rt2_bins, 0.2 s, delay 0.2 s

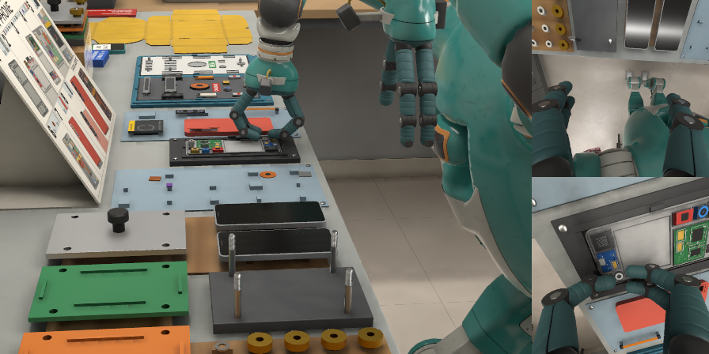R 405 -231 4, 10 -2 -99, 97 -20 11, 11, tips 0 -14 127, 12 15 131, -12 14 130. L 292 228 200, 0 0 -100, 0 -100 0, 126, tips 0 75 145, 12 -74 147, -12 -74 147. Base. Camera 561 1205 526, -10 -92 -38, -99 11 1

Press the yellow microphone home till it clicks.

0 128 128 127 128 128 128 226 128 127 130 128 128 128 128 129 128 128 128 128 128 128 128 0 128 128 128 128 128 128 128 128 128 128 128 128
